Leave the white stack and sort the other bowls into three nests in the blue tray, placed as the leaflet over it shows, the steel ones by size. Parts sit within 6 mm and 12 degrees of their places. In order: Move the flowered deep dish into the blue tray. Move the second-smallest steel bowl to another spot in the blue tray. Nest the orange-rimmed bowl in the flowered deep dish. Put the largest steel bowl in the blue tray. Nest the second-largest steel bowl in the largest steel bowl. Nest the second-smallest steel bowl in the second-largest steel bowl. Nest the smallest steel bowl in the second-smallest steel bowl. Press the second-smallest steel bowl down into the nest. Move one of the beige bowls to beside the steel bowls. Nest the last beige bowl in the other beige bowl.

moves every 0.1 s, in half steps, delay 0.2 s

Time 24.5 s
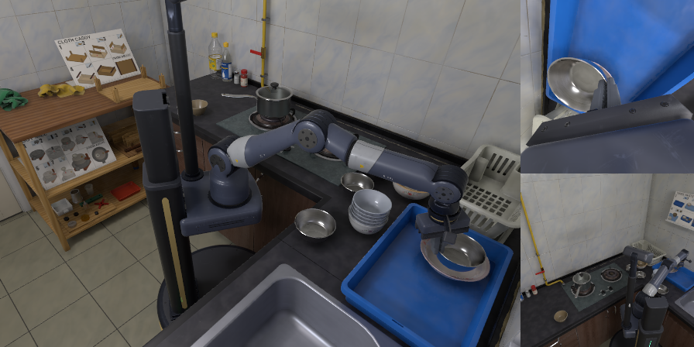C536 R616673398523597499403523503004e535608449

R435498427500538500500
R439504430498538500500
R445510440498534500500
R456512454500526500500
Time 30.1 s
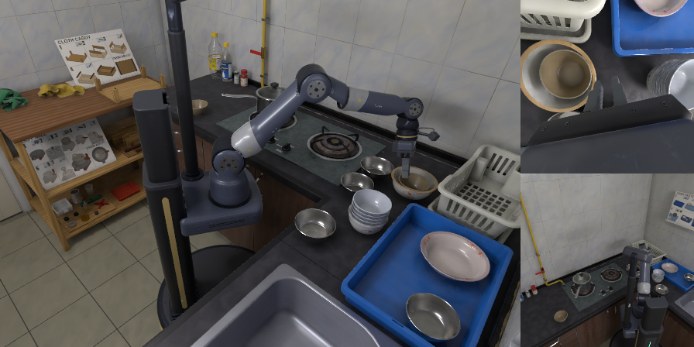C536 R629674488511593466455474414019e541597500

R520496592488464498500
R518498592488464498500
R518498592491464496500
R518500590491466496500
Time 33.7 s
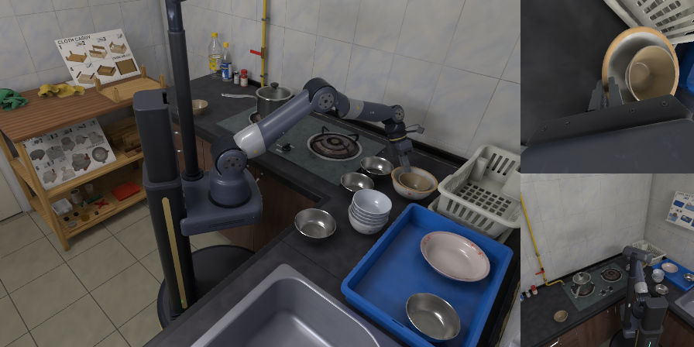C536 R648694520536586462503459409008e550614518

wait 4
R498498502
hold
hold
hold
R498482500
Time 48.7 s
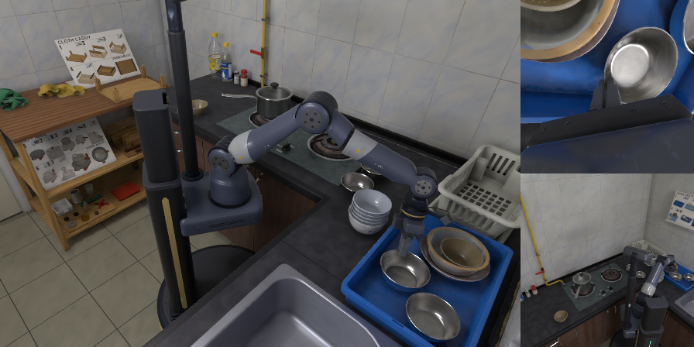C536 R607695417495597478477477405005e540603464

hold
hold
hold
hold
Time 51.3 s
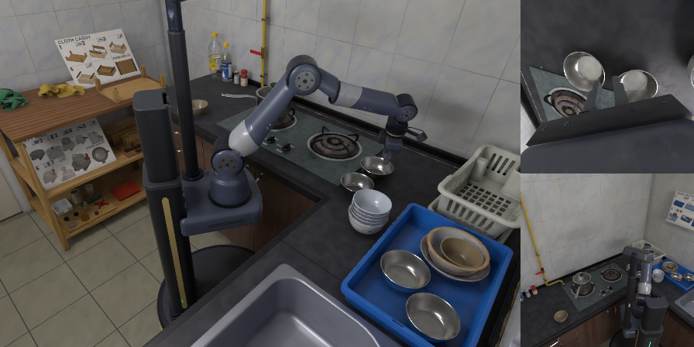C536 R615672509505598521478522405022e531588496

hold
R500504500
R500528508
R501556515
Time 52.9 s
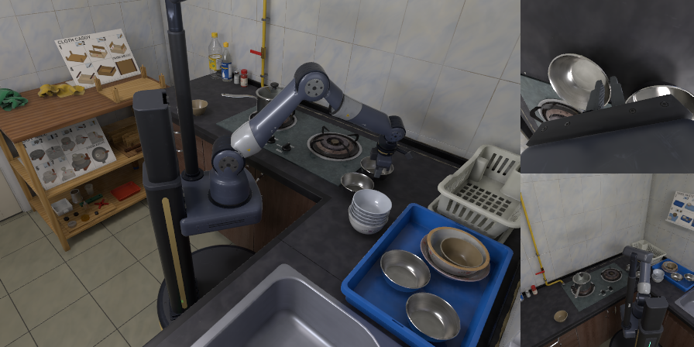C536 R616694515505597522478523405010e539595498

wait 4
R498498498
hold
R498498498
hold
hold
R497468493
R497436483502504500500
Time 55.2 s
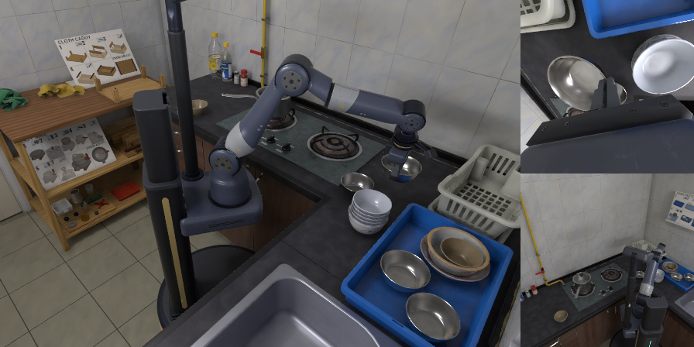C536 R611660468513597519441523422003e524584481

R472494390500526500500
R469498392500526500500
R467506393498526500500
R465514395498526500500
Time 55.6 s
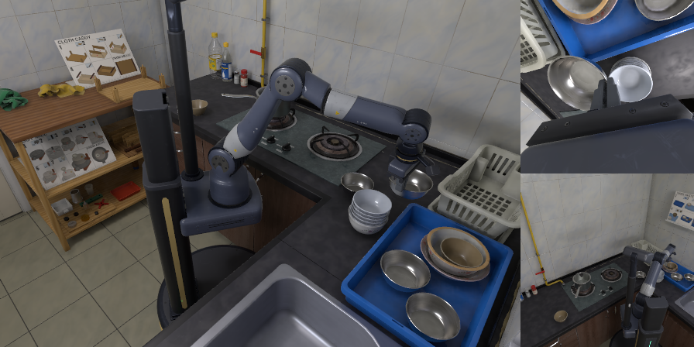C536 R606657444516597516427523436003e521585472

R464522397500526500500
R464530399500526500500
R461540404498526500500
R461546410498526500500
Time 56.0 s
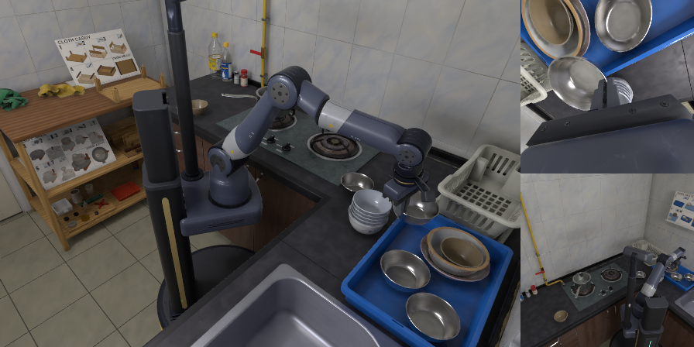C536 R598660421519597512416523451003e519587463

R466546426500522500500
R473542443500518500500
R484524468498510500500
hold
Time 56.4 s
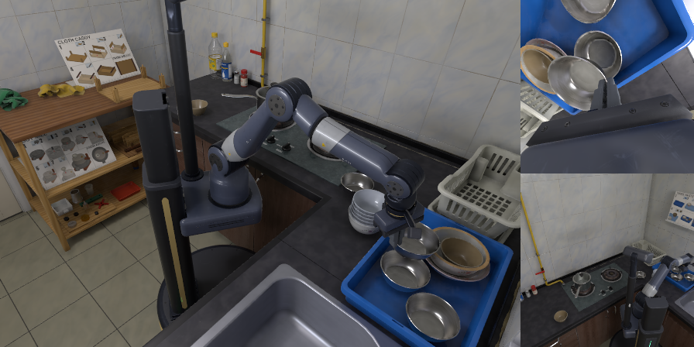C536 R590671400521597508408523469003e519592452

hold
hold
hold
hold
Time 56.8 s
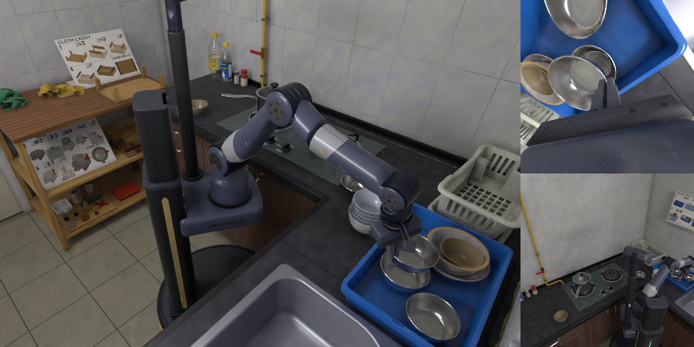C536 R589673398521597507407522471003e519592452

R499498504
hold
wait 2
R498526502
R498552502
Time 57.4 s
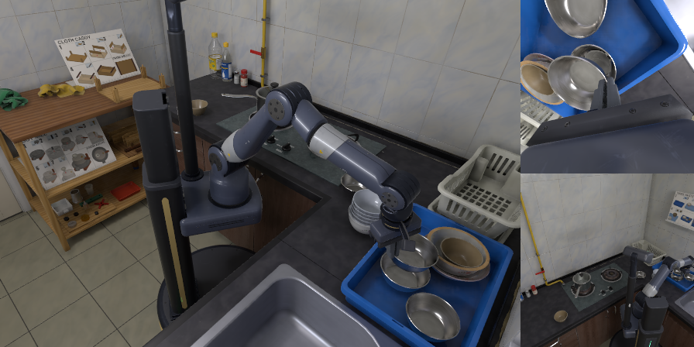C536 R589673398521597507407522471003e519592452

R500564500
R500562502
R500550502
R498534502
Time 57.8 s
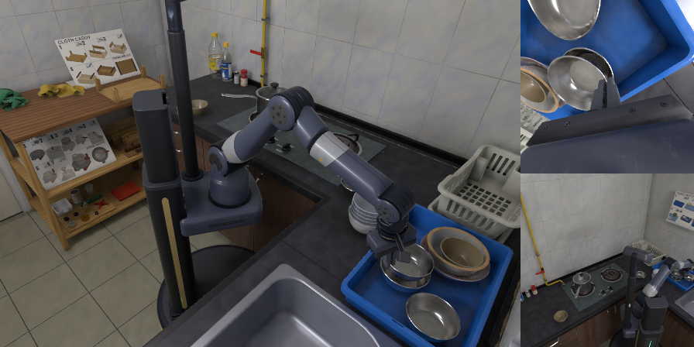C536 R589686398521597507407522471003e521595449

R498516500
hold
R500498502
hold
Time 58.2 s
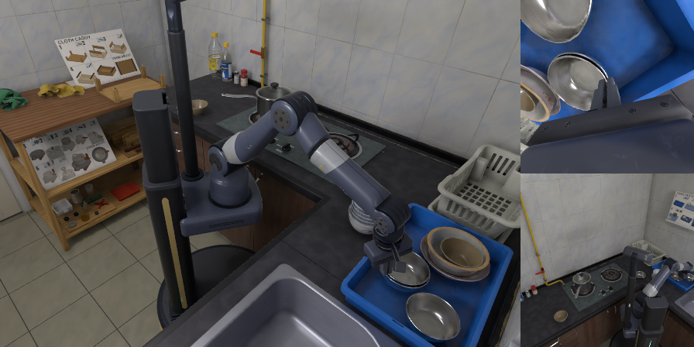C536 R589691398521597507407522471003e522597448

R500498502500500500512
hold
hold
hold
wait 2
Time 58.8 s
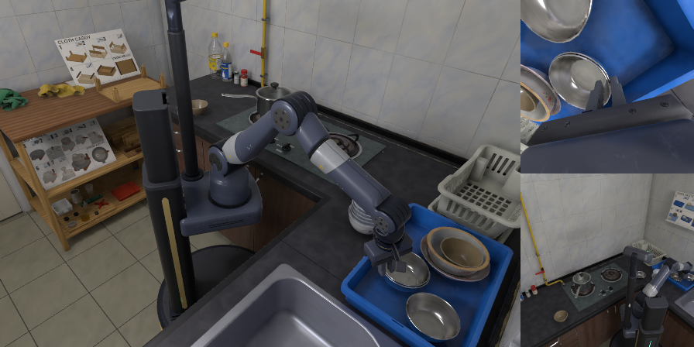C536 R589691398521597507407522471015e522597448

R493474494500504500506
R491450484500510500500
R494442468498522498500
R499450455500530500500
R501456445500534500500
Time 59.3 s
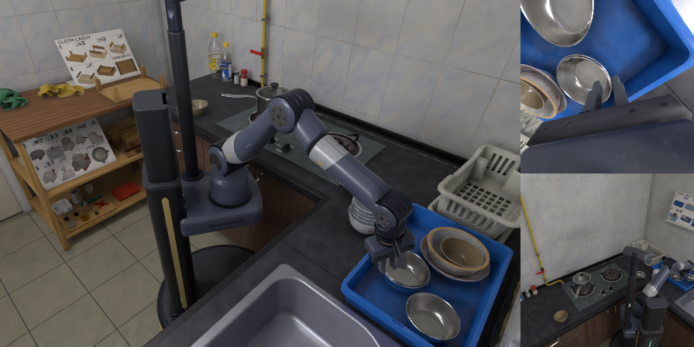C536 R588684396522597506405522476021e520595449

R502462441500536500500
R501464437500536500500
R502468439500534500500
R501478445498530500500
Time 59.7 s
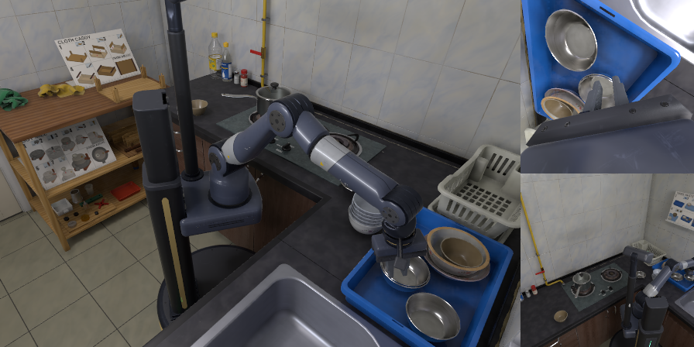C536 R588675384523597500403523502021e520597446

R501488455498524500500
R501494474500514500500
hold
R498498502
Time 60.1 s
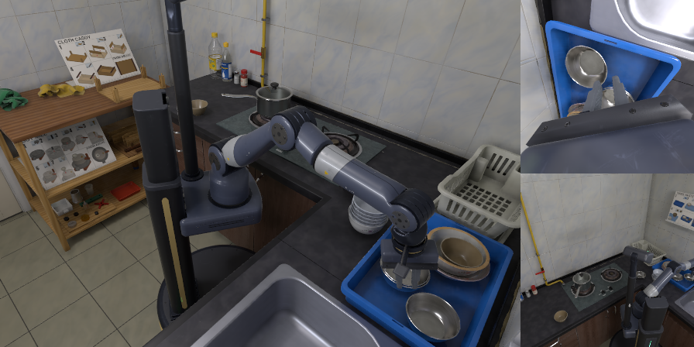C536 R588671372522597495405522522021e521603440

hold
R500502502
R506528499
R513556497498500500500
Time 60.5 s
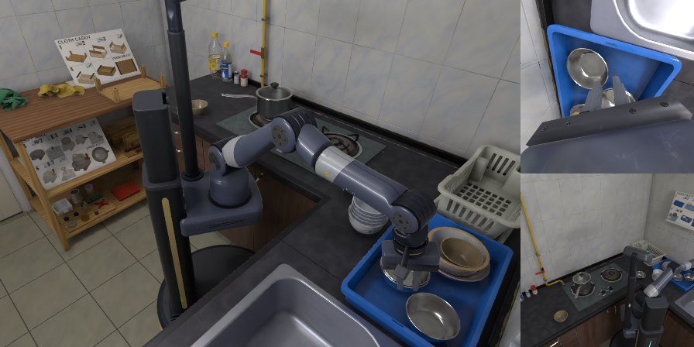C536 R589671372522597495405522522021e522604440

R517576495
R519582496
R517568495
R511544498
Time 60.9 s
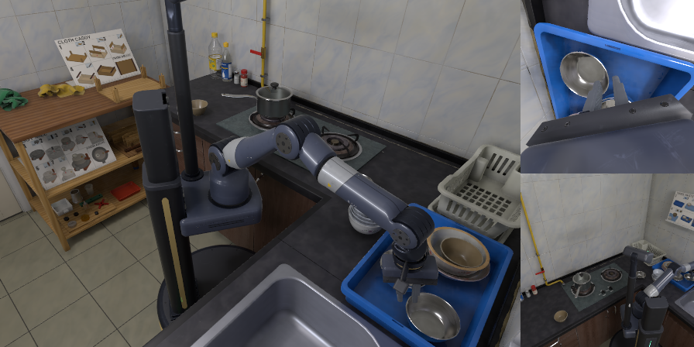C536 R591684371522597495405522522021e524608438

R504522501
hold
hold
R498498500500498500478
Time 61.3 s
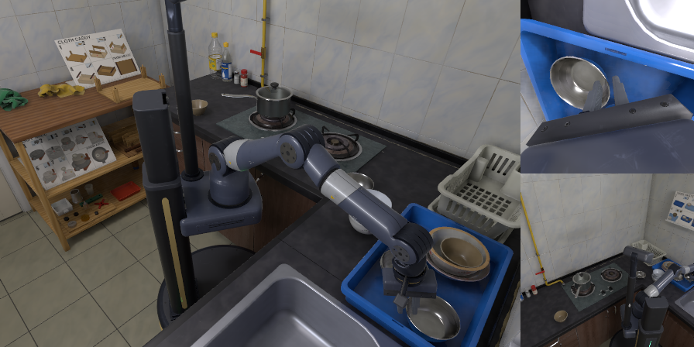C536 R594693370522597495405523522021e527614436

hold
R500498502
hold
hold
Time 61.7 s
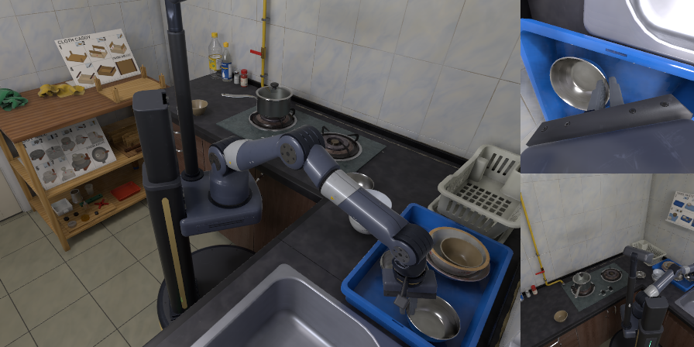C536 R594693370522597495405523521006e527614435

hold
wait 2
R497466504
R496434507500498500500
R496408520498492500500
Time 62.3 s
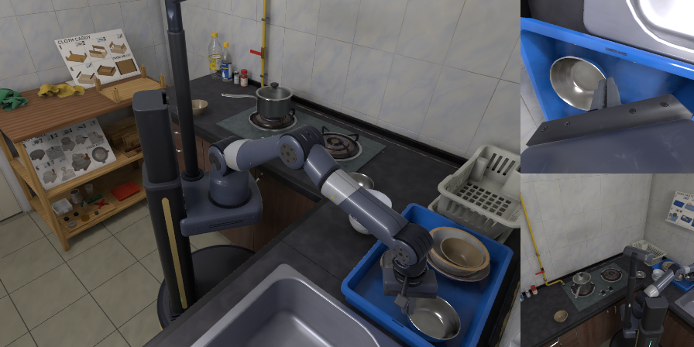C536 R594691371522597495405522521003e527613436

R495404534500486500500
R493408556500484498500
R490430578500482498500
R486470595500482500500
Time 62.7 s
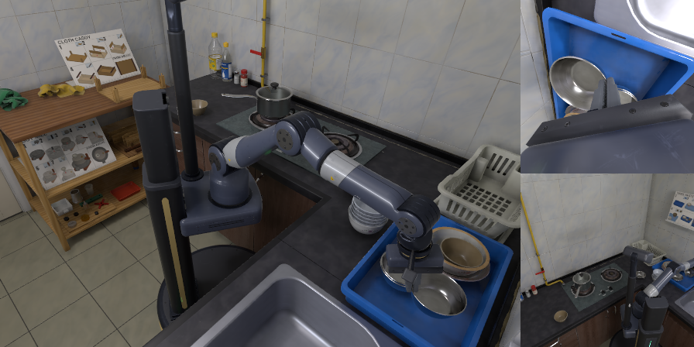C536 R593673375522597496404523514003e525607440

R483508601502482500500
R482528588502484500500
R482528568500488500500
R490516539500492500500
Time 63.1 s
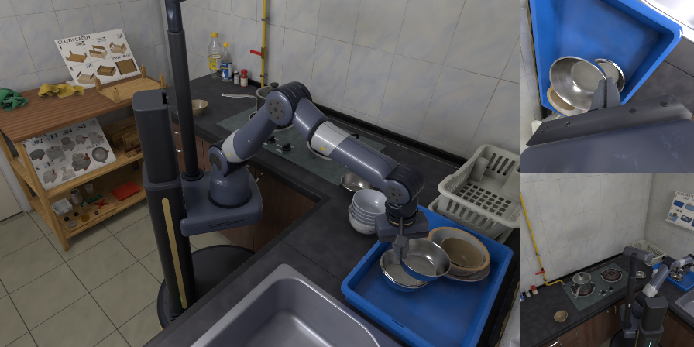C536 R590670397523597500403523500003e517590454

R495504513
hold
hold
hold
hold
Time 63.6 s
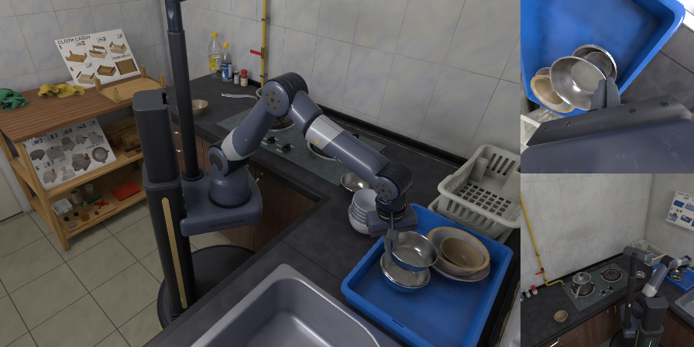C536 R588673402523597501403523497003e516588457

R500524500
R500548498
R498560498
R498556500
R498548502
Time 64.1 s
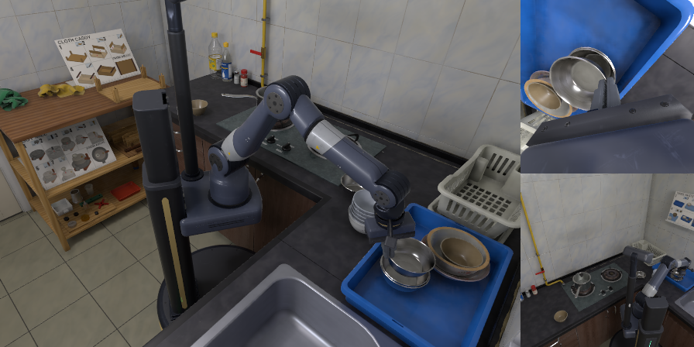C536 R588680402523597501403523497003e518590455

R500532502
R500516502
hold
hold
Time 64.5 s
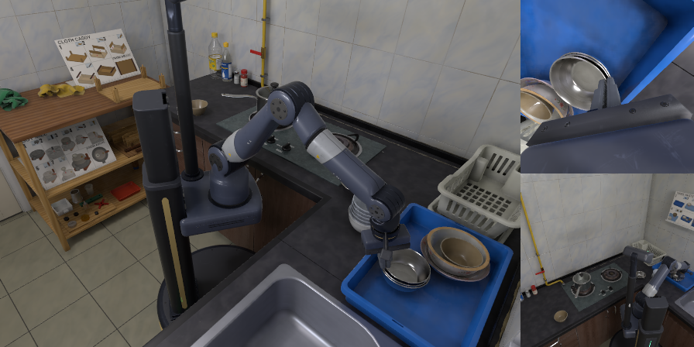C536 R588689402523597501403523497003e520592453

R498498500500500500512
hold
hold
hold
hold
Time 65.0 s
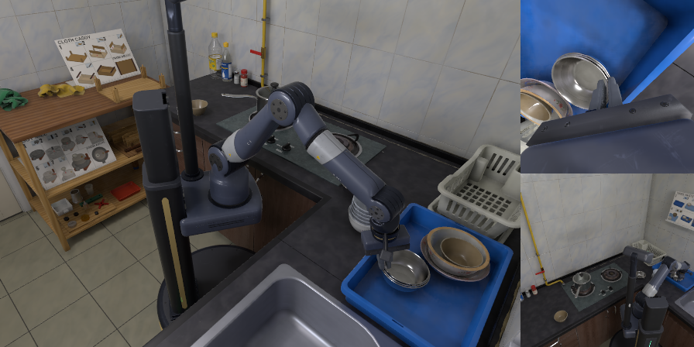C536 R588689402523597501403523497012e520593453

hold
R497472514500500502506
R498444528499500504500
R507436557500500508500
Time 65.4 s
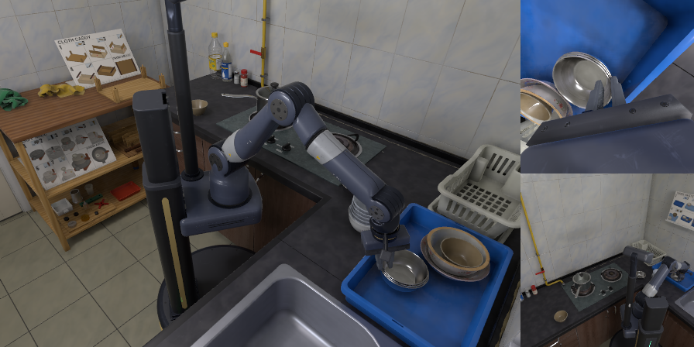C536 R588689402523597501403523497015e520593453

R517442583500500512500
R523448597499500514500
R524454601499500514500
R524462601501500513500
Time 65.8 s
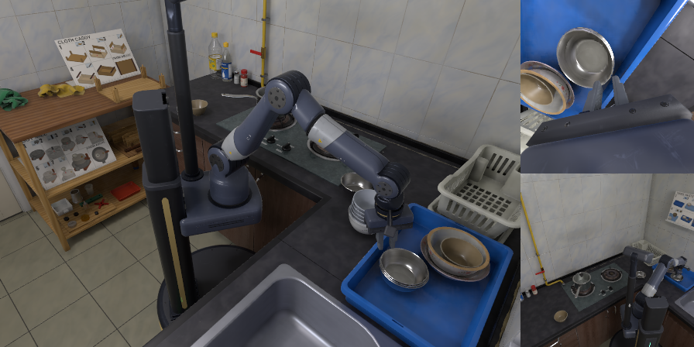C536 R591676416516599500401516497021e518586464

R525466603501500513500
R525472603501500515500
R525476605499500514500
R527482608500500512500
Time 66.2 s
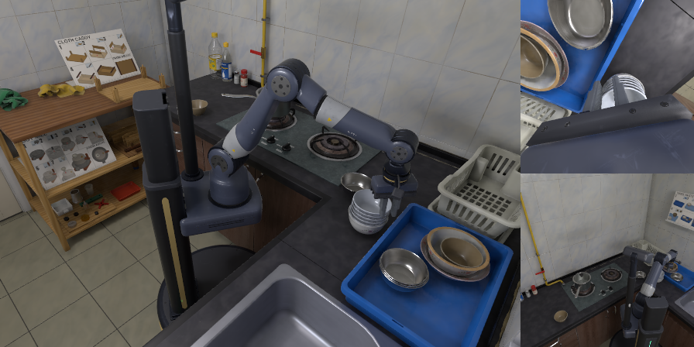C536 R596668438506600500400506497021e521584474

R527488608501500513500
R525492605501500513500
R527498608501500515500
R527504608501500515500
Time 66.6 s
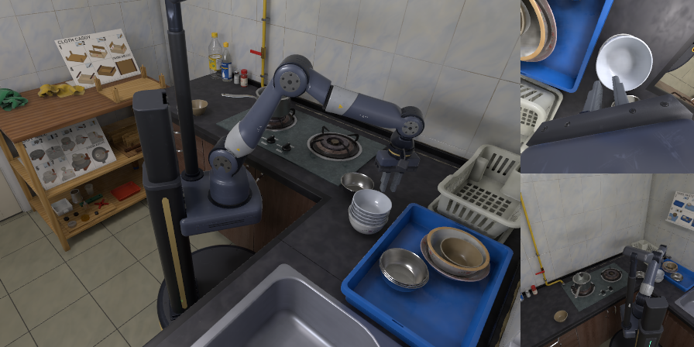C536 R602665458497600499400497497021e524585481

R527510606501500513500
R525516603500500512500
R524524601500498512500
R520528588502500511500
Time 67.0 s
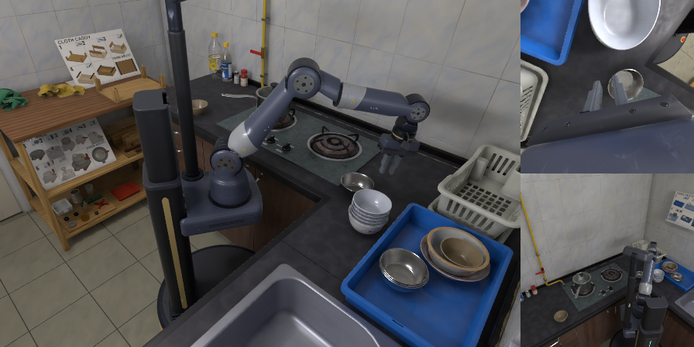C536 R608665481487599499401487497021e533590490

R517526567502500509500
R508516539
R501504513500500502500
hold
